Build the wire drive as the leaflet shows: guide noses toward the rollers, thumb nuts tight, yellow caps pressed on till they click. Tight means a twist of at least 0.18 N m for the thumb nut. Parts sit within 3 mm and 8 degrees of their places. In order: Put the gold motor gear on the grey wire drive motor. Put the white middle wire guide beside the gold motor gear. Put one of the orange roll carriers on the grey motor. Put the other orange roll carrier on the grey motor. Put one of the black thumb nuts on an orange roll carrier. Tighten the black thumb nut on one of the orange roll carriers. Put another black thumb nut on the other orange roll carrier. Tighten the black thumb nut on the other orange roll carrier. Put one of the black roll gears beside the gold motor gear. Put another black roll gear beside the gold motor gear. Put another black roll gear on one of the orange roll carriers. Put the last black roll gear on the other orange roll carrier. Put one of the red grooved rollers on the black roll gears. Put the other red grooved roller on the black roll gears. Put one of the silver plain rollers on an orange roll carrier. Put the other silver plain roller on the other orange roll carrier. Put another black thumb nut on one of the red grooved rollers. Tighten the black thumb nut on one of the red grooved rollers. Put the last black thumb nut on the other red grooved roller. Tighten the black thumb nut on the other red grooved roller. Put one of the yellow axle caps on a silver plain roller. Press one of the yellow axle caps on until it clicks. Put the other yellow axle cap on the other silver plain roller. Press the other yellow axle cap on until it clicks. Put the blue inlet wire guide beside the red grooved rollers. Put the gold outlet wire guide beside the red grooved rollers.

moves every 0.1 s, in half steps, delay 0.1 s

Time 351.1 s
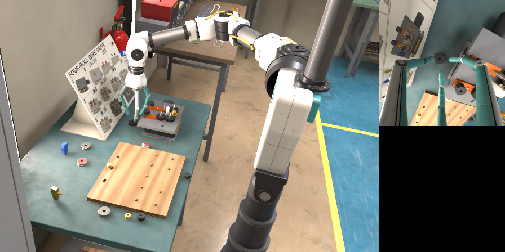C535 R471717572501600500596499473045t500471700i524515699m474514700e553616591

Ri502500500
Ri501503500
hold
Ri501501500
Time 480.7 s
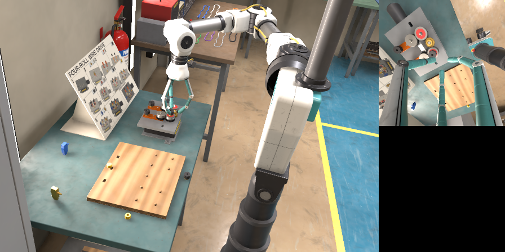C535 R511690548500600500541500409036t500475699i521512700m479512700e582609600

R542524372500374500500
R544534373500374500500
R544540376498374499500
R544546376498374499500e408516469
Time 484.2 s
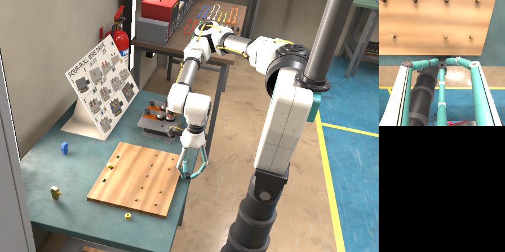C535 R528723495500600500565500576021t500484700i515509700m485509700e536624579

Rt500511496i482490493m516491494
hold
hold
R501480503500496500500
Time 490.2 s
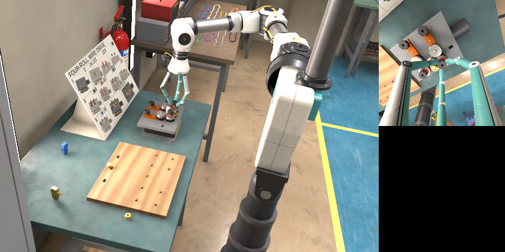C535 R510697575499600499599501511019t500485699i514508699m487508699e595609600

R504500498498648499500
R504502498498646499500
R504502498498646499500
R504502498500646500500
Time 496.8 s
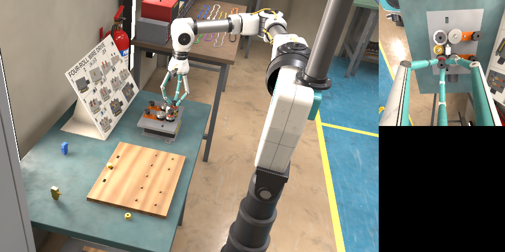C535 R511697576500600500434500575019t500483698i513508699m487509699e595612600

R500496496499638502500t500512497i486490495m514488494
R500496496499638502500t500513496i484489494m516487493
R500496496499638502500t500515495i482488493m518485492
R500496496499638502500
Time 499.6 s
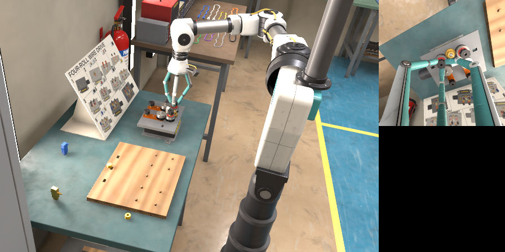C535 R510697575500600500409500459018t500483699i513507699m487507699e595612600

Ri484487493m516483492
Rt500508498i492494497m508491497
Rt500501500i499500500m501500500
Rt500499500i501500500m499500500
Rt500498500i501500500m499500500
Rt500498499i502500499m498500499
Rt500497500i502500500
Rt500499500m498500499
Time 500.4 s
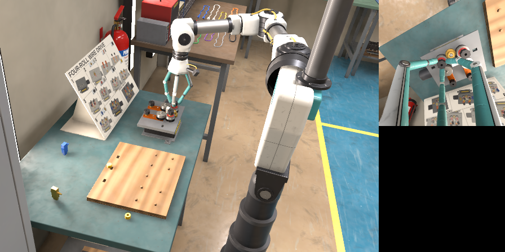C535 R511697575500600500409500459026t500479699i516509699m484509699e595612600

Rm499500500
R499498497500476500500t500501500
R499498497500436500500t500500501i502501500m498501500
R501496498500396500500t500499500i502502500m498502500
R502496497502374501500t500498500
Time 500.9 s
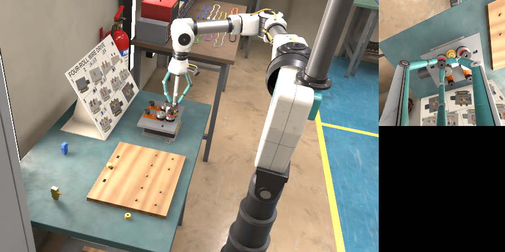C535 R510697575500600500414500449027t500480699i517509699m483510699e595612600

R502498497502364501500i501501500e504496500
R502498497500362500500m499500500
R501498498500362500500
R501496498500362500500
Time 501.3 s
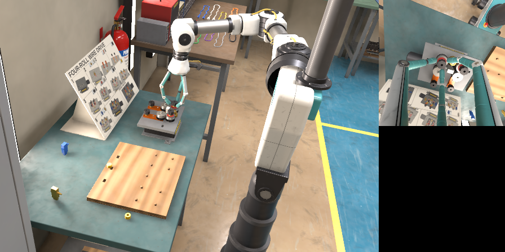C535 R511697575500600500480500402032t500478699i519511699m481511699e595612600

R502498497500362500500
R502496497500362500500
R500496496500362500500e502496501
R499496497500362500500
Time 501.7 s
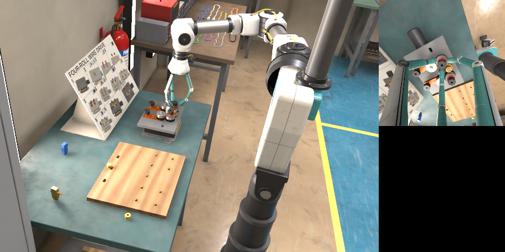C535 R511697575500600500547500412032t500478699i519511699m481511699e595612600

R499498497502362501500
R502498497502362501500
R502498497500362500500
R502496497500362500500
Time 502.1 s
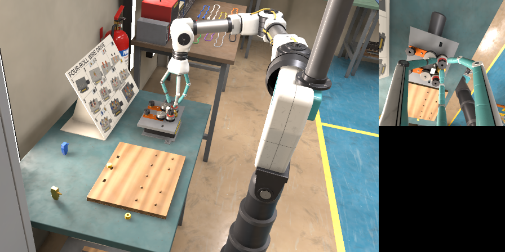C535 R510697575500600500598500480032t500478699i519511699m481511699e595612600

R501498498500362500500
R501498498500362500500e506494502
R502498497500362500500
R500496496500362500500
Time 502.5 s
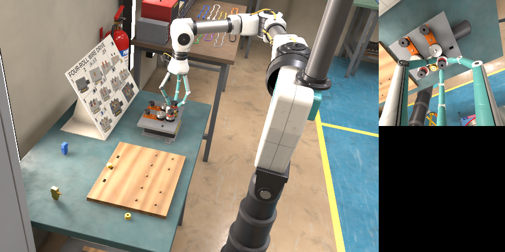C535 R511697575500600500589500546032t500478699i519511699m481511699e595612600

R500498496500362500500
R501496498500362500500
R501496498500362500500
R502496497500362500500
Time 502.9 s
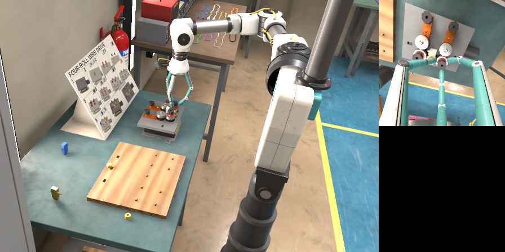C535 R510697575500600500521500598032t500478699i519511699m481511699e594612600

R502498497500362500500
R502498497500362500500e506494502
R501498498500362500500
R501496498500362500500
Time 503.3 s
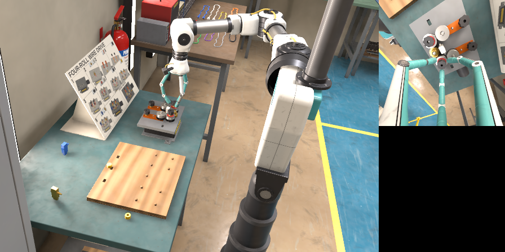C535 R511697575500600500455500589032t500478699i519511699m481511699e595612600

R502498497500362500500
R502498497500362500500
R502498497500384500500
R501496498500426500500
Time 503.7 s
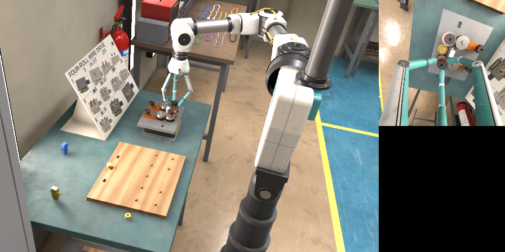C535 R511697575500600500405500531032t500478699i519511699m481511699e595611600

hold
hold
R500498496
hold
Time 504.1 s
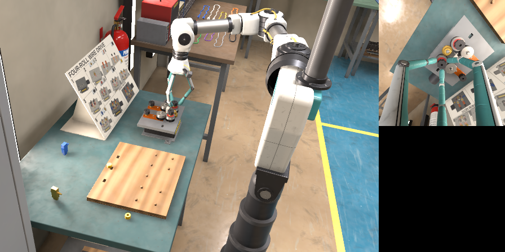C535 R511697576500600500400500499032t500478699i519511699m481511699e595611600

hold
hold
Rt500504500i496498500m503498500
R504496498
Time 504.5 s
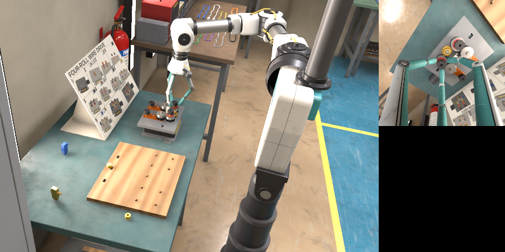C535 R510697575500600500400500500032t500478699i519511699m481511699e595612600

Rt500504500i497498500m503498500
Rt500504500i497498500m503498500
Ri497498500m503498500
Rt500499500i501500500m503498500
Rt500505498i494496497m506497498
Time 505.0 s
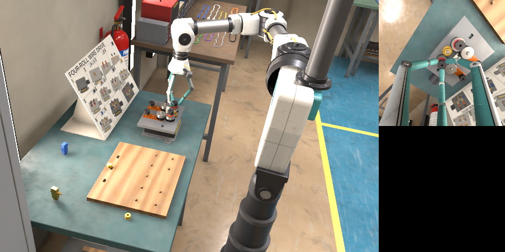C535 R511697575500600500400500500023t500482699i515509699m485508699e595612600

Rt500512496i485491494m513493495
Rm513493495
R499496497
Rm513493495
hold
R499496497502522501500t500511497m514492495
R501496498500564500500t500512496i485492494m515492494
R501496498500604500500t500514495i482491493m516490493
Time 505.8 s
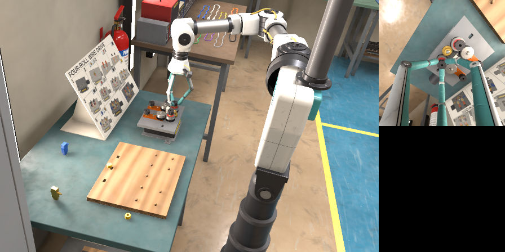C535 R511697575500600500400500502020t500483699i514507699m486508699e595612600

R501496498500628500500t500515495i480492493m517489493e502494501
R499496497500636500500t500515495i479492492m517488492
R499496497500638500500
R501496498500638500500
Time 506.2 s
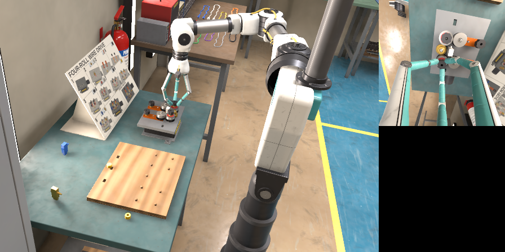C535 R511697575500600500420500561019t500484698i514507699m487508699e595611600

R501496498500638500500
R501496498500638500500
R501496498500638500500
R501496498500638500500
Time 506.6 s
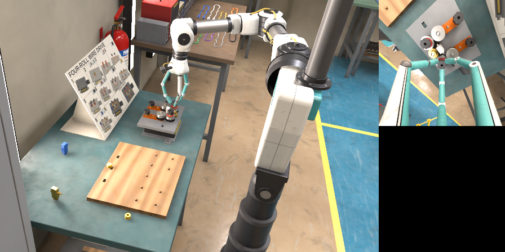C535 R511697575500600500486500599019t500484698i514507698m486508699e595611600

R502496497500638500500
R502496497500638500500e504496500
R502496497500638500500i480492493m518487492
R502496497500638500500
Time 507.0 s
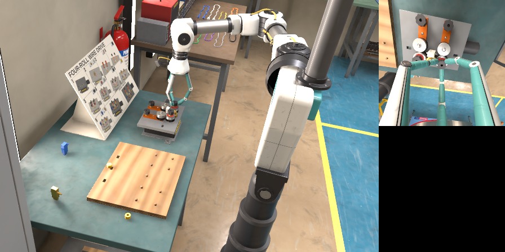C535 R511697575500600499567500574019t500484698i514507699m486508699e595611600

R502496497500638500500
R502496497500638500500
R502496497500638500500
R500496496500638500500
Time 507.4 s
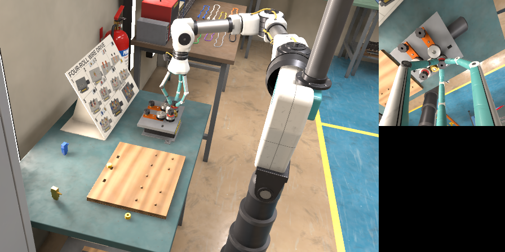C535 R511697576500600499599500515019t500484698i513507699m486508699e595612600

R500496496500638500500e502494501
R500496496500638500500
R500496496500640500500
R500498496500640500500
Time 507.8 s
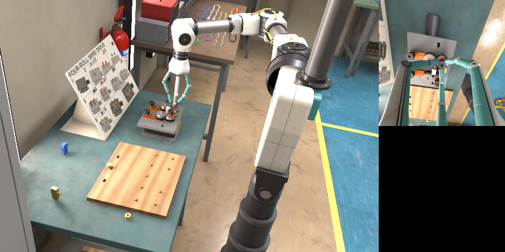C535 R511697576499600500581500441019t500484698i514507699m486508699e595611600

R500498496500638500500i479492492
R499496497500638500500
R499496497500638500500
R499496497500638500500
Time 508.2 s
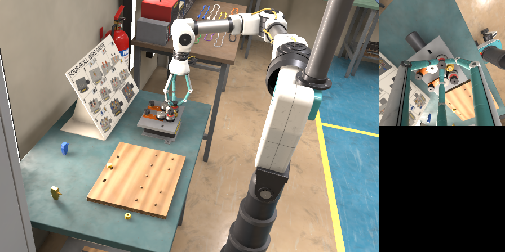C535 R511697575499600500515500401019t500484698i514507699m486508699e595612600

R499498497500638500500
R499498497500638500500e506498502
R499498497499638502500
R499496497500616500500
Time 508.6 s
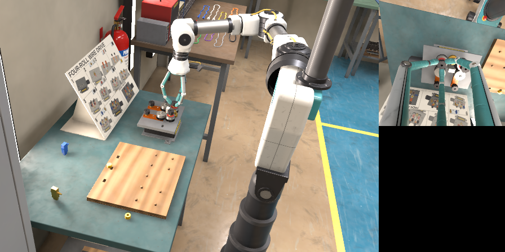C535 R511697575500600500434500425019t500484698i514507699m486508699e595612600

R499496497500574500500
Ri479493492m518487492
hold
hold
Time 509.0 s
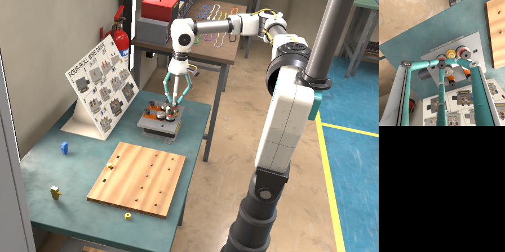C535 R511697575500600500409500458019t500484698i513507699m486507699e595612600

hold
Rt500511497i485495495m514490494
Rt500504499i495498498m505497498
Rt500499500i501500500m499500500
Rt500499500i501501500m499501500
R501498498t500499500i501501500m498501500
Rt500499500i501502500m498501500
Rt500499500
Rt500499499i501501500
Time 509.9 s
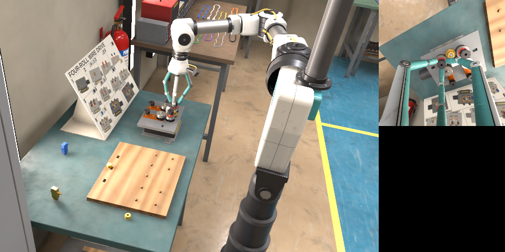C535 R510697575500600500409500459026t500480699i516509699m483509699e595612600

R502498497500494500500
R502496497500458500500t500499500i502501500m499501500
R502496497500416500500t500499501i502501500
R501496498500382500500t500499501m499502500
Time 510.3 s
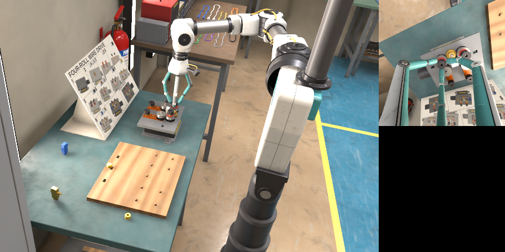C535 R511697575500600500414500449028t500479699i517510699m482510699e595612600

R501498498500368500500t500499501e504498500
R501498498502364501500i501500500
R502498497502362501500
R502498497500362500500
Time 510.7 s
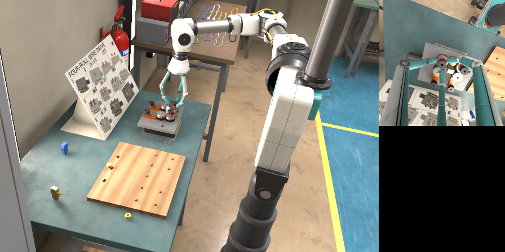C535 R510697576500600500470500404031t500478700i519511699m481511699e595612600

R502498497500362500500
R501498498500362500500e502494501
R502498497500362500500
R502496497500362500500
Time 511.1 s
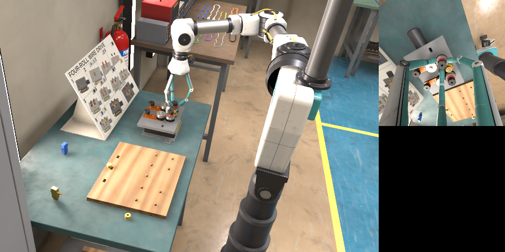C535 R511697576500600499546500411031t500478700i519511699m481511699e595612600

R500496496500362500500
R499496497500362500500
R501498498502362501500
R501498498502362501500
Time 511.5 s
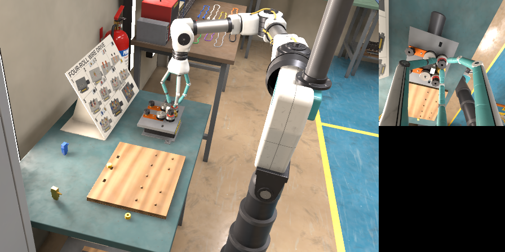C535 R511697575500600499595499470031t500478700i519511699m481511699e595612600

R502498497500360500500
R502496497500360500500
R502498497500362500500e502492501
R502496497500362500500
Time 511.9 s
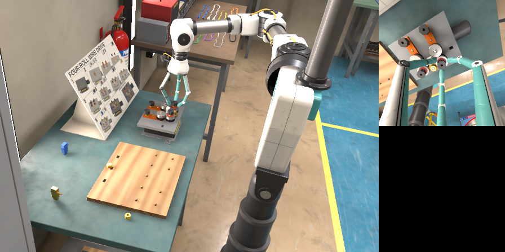C535 R511697575501600500589500546031t500478700i519511699m481511699e595612600

R502496497500362500500
R500496496500362500500
R499498497500362500500
R501498498500362500500
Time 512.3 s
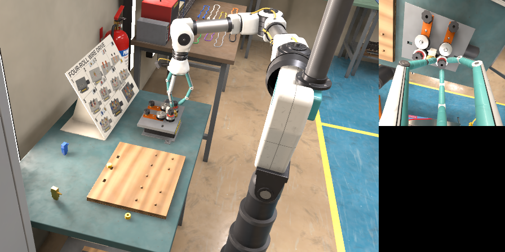C535 R511697575500600500530500595031t500478700i519511699m481511699e594611600

R502498497500362500500
R502498497500362500500
R502498497500362500500
R501496498500362500500
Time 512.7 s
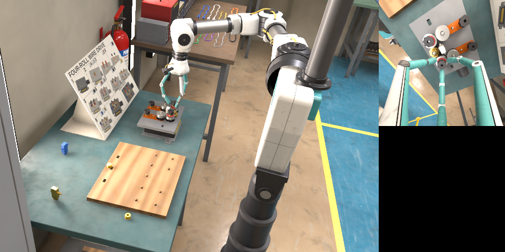C535 R511697575500600500446500584031t500478700i519511699m481511699e595612600

R501496498500362500500e504496500
R501498498500362500500
R502498497500368500500
R502498497500406500500
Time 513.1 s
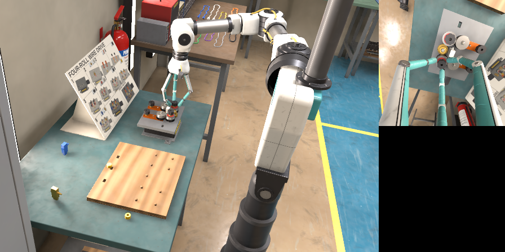C535 R511697576500600500405500531031t500478700i519511699m481511699e595611600

R502498497500448500500
hold
hold
hold
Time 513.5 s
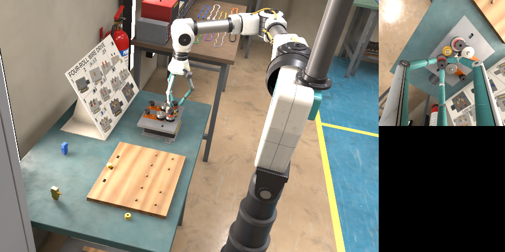C535 R511697575500600500400500500031t500478700i519511699m481511699e595611600

hold
R499496497t500506500i496498501m503498501
hold
R499494497t500506500i496498500m504498500
R499496497502506501500t500501500i495497500m505497500
R499496497502542501500i495497500m505497500
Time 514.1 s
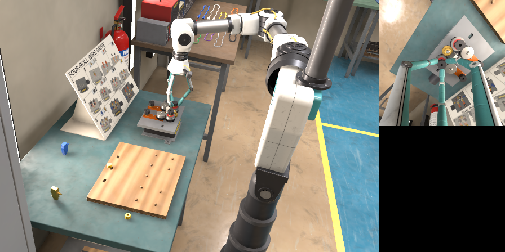C535 R511697575500600500400500500023t500483700i516509700m484509700e595611600

R500496496500584500500t500505498i496498498m503498498
R502498497500618500500t500513496i489495495m510494495
R502498497500632500500t500519494i482491492m517489492e502496501
R499496497500638500500t500519493i479489491m520487491
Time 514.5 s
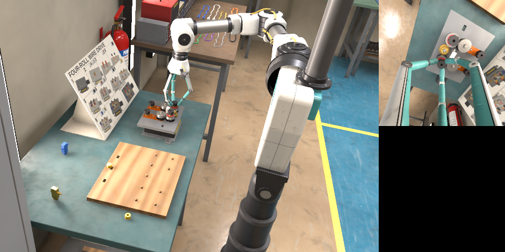C535 R510697575500600500406500535020t500483700i514508699m486509699e595612600

R499496497500638500500i480488491
R499496497500638500500m519486492
R499496497500638500500i481487492
R499496497500638500500
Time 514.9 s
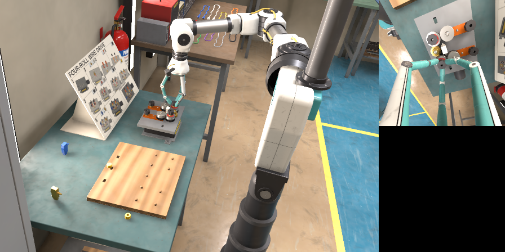C535 R511697575501600500458500591019t500484699i513508699m487509699e594611600

R499496497500638500500
R499496497500638500500
R501496498500638500500e509498501
R501496498500640500500
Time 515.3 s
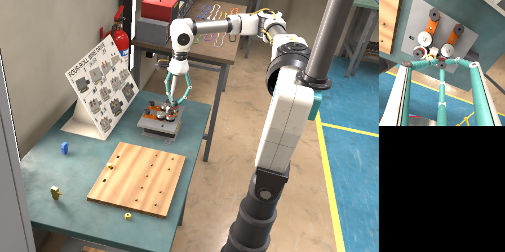C535 R511697575501600500534500594019t500485699i513509699m486509699e594612600

R499496497500640500500t500517494i482486492m520485491
R499496497500638500500
R499496497500638500500
R499496497500638500500e509496501
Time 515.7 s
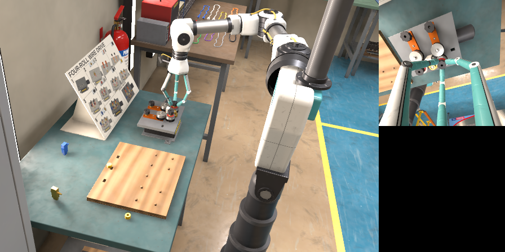C535 R511697575501600499591500542019t500485699i513509699m486509699e595612600

R499496497500638500500
R499496497500638500500
R499496497501638498500m519483491
R499496497501638498500
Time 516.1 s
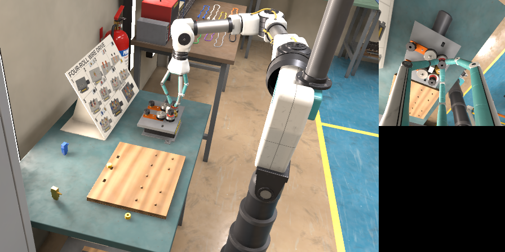C535 R511697575500600498594500467019t500485699i513509699m487510699e595612600

R499496497501638498500
R499496497502638501500
R499496497502638501500
R499496497500640500500e506494502
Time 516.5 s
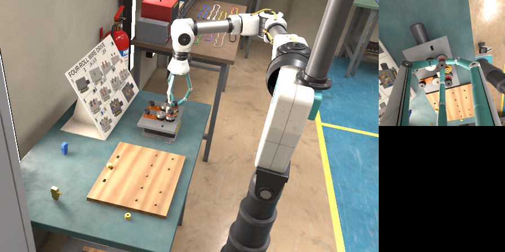C535 R511698575499600499534500406019t500485699i514508699m487509699e595612600

R499496497500640500500
R499496497500638500500
R499496497500638500500i480487491m517483491
R501496498500638500500
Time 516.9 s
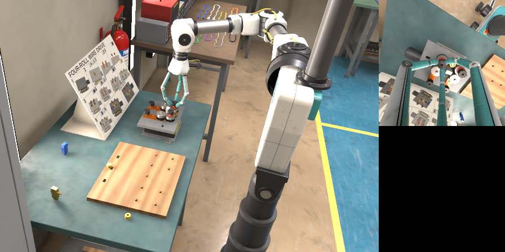C535 R510698575499600500467500406019t500484699i514508699m487509699e595612600

R501496498500632500500
R501496498500594500500
R501496498500552500500
hold
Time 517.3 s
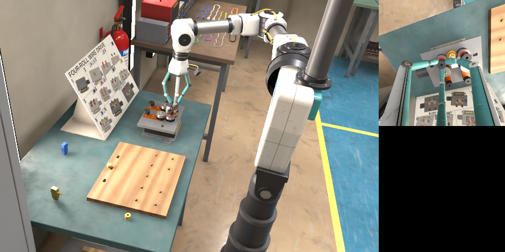C535 R510698575499600500413499451019t500484699i514507699m487508699e595612600

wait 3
Rt500509497i490493496m509492496
Rt500499500i500500501m500500501
Ri501500500m499500500
R502496497t500499500i501501500m499501500
Rt500499500i501501499m498501499
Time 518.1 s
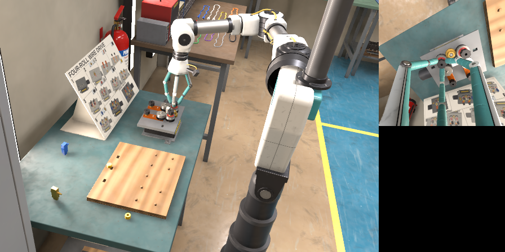C535 R510697576499600500409499459023t500481699i516508700m485509699e595612600

Rt500498500i502501500m498501500
Rt500497500i503501500m497501500
Ri503502500m497501500
hold
hold
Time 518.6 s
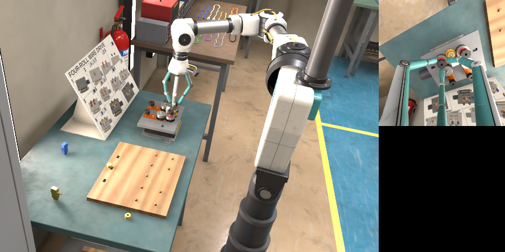C535 R510697575499600500409499459030t500478699i519510700m482511699e595612600

R502498497500478500500
R501498498502434501500m499500500
R501498498502394501500
R501498498502372501500e500494500
